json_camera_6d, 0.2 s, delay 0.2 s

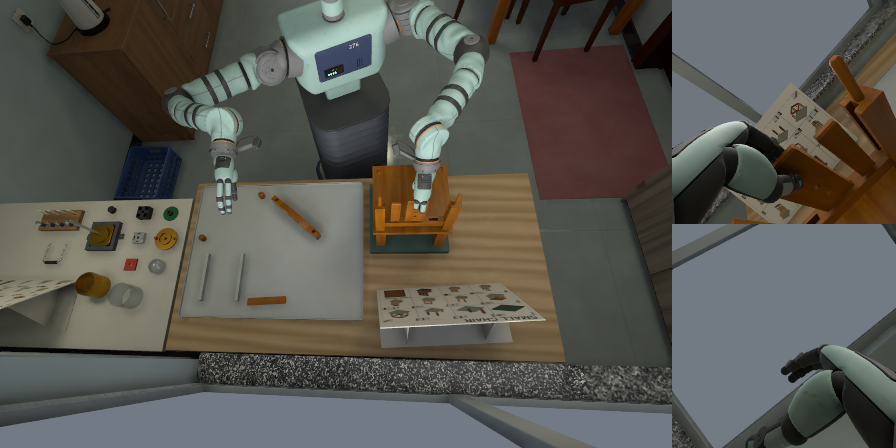R -260 -52 850, 2 90 44, 4 44 -90, 72, tips 13 -3 104, 18 82 106, 4 81 105. L 225 -55 944, 12 40 91, 6 -92 39, 3, tips 14 -31 104, 18 -47 105, 4 -47 105. Base. Camera 2007, -12 -37 -92
{"right": {"position": [-0.260, -0.052, 0.850], "rotation": [0.999, -0.033, 0.029, 0.041, 0.435, -0.899], "gripper": 0.072, "thumb": [0.013, -0.003, 0.104], "index": [0.018, 0.082, 0.106], "middle": [0.004, 0.081, 0.105]}, "left": {"position": [0.225, -0.055, 0.944], "rotation": [-0.991, -0.006, 0.134, 0.059, -0.918, 0.392], "gripper": 0.003, "thumb": [0.014, -0.031, 0.104], "index": [0.018, -0.047, 0.105], "middle": [0.004, -0.047, 0.105]}, "base": [0.000, 0.000, 0.000]}

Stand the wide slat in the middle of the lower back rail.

{"right": {"position": [-0.260, -0.052, 0.850], "rotation": [0.999, -0.033, 0.030, 0.041, 0.435, -0.900], "gripper": 0.072, "thumb": [0.013, -0.004, 0.104], "index": [0.018, 0.081, 0.106], "middle": [0.004, 0.081, 0.105]}, "left": {"position": [0.226, -0.051, 0.952], "rotation": [-0.991, -0.007, 0.134, 0.059, -0.918, 0.392], "gripper": 0.000, "thumb": [0.015, -0.042, 0.100], "index": [0.017, -0.040, 0.102], "middle": [0.004, -0.044, 0.103]}, "base": [0.000, 0.000, 0.000]}
